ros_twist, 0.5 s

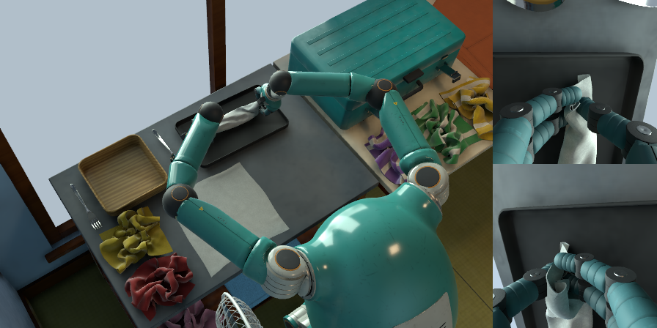R 680 -94 824, 36 1 -93, -93 2 -36, 0, tips 0 -20 143, 12 -10 142, -12 -8 142. L 688 141 826, 36 -1 -93, 93 -1 36, 0, tips 0 9 145, 12 -2 145, -12 -5 147. Base. Camera -315 635 2466, 43 -29 -85, -53 -85 2

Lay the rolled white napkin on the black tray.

right_twist: {linear: {x: -0.038, y: 0.000, z: -0.019}, angular: {x: 0.00, y: 0.36, z: 0.00}}
right_gripper: {position: 0.000}
right_thumb: {thumb_x: 0.000, thumb_y: 0.000, thumb_z: 0.000}
right_index: {index_x: 0.000, index_y: 0.000, index_z: 0.000}
right_middle: {middle_x: 0.000, middle_y: 0.000, middle_z: 0.000}
left_twist: {linear: {x: -0.038, y: 0.000, z: -0.020}, angular: {x: 0.00, y: 0.36, z: 0.00}}
left_gripper: {position: 0.001}
left_thumb: {thumb_x: 0.000, thumb_y: 0.000, thumb_z: 0.000}
left_index: {index_x: 0.000, index_y: 0.000, index_z: 0.000}
left_middle: {middle_x: 0.000, middle_y: 0.000, middle_z: 0.000}
cmd_vel: {linear: {x: 0.000, y: 0.000}, angular: {z: 0.000}}
